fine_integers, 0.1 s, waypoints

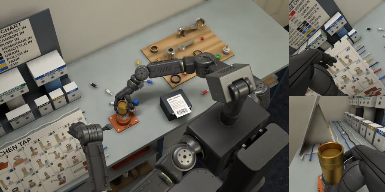R 499 148 89, -54 42 -73, 61 79 0, 29, tips 12 11 104, 12 67 105, 6 38 54, -8 36 48, -18 35 43. L 394 410 301, 0 0 -100, -100 0 0, 81, tips 13 10 103, 18 -89 104, 3 -90 105, -11 -90 102, -24 -88 86. Base. Camera -259 667 1597, 42 -36 -83, -65 -76 1
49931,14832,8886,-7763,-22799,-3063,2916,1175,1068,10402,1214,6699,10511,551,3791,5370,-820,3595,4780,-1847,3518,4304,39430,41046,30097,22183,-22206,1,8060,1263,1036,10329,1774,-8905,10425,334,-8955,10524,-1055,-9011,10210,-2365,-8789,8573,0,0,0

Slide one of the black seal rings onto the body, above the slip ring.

49942,14854,8683,-7800,-22924,-3057,1475,1258,1959,10313,1295,5799,10421,553,3798,5371,-826,3611,4780,-1798,3428,4379,39439,40997,30113,22196,-22211,0,8060,1263,1036,10329,1774,-8905,10425,334,-8955,10524,-1055,-9011,10210,-2365,-8789,8573,-2,52,1
